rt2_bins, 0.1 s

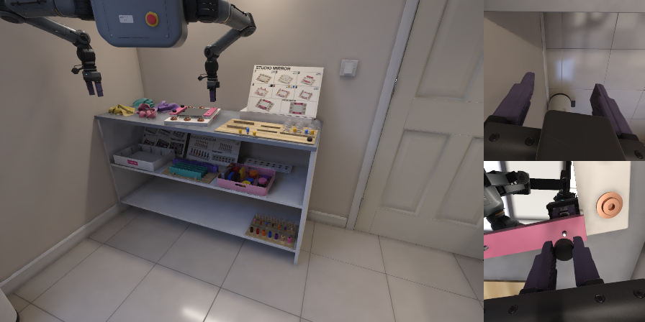R 471 -215 930, 0 0 -100, 99 -17 0, 25. L 301 450 991, 0 0 -100, -53 -85 0, 76. Base. Camera -1108 -375 1239, 90 -2 -44, -2 -100 1

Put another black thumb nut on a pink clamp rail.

0 128 128 119 128 128 128 255 128 128 128 128 128 128 48 128 128 128
